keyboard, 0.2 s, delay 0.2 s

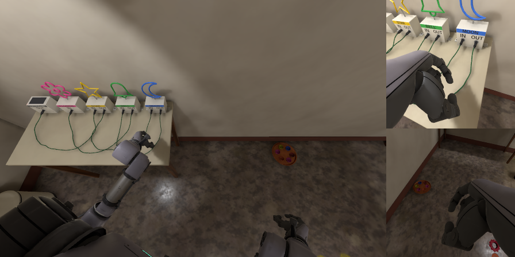R 366 692 -68, -14 89 43, 98 20 -9, 9, tips 16 30 108, 22 64 109, 5 43 74, -11 40 66, -27 38 59. L -218 698 264, 43 89 13, 63 -20 -75, 10, tips 16 -29 108, 22 -64 109, 5 -44 74, -11 -40 66, -27 -37 59. Base. Head 29 64. Camera 831, 0 90 44, 100 0 0

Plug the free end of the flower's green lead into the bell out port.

L> d1 s1
